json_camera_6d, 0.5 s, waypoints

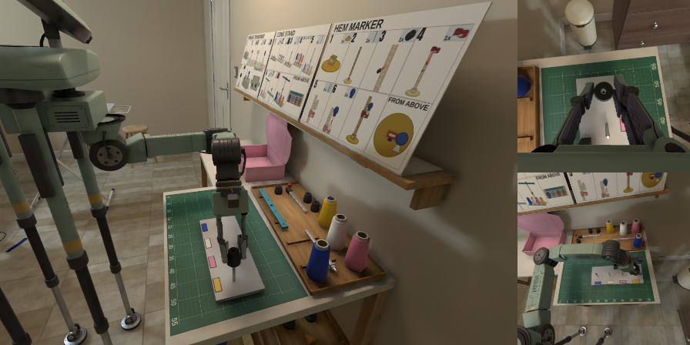R -61 192 613, 8 99 -6, -98 6 -21, 32. Base. Camera 549, 4 -90 -43
{"arm": {"position": [-0.061, 0.192, 0.613], "rotation": [0.207, -0.080, -0.975, -0.975, 0.063, -0.212], "gripper": 0.032}, "base": [0.000, 0.000, 0.000]}

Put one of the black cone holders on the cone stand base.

{"arm": {"position": [-0.062, 0.205, 0.620], "rotation": [0.207, -0.080, -0.975, -0.975, 0.062, -0.212], "gripper": 0.000}, "base": [0.000, 0.000, 0.000]}
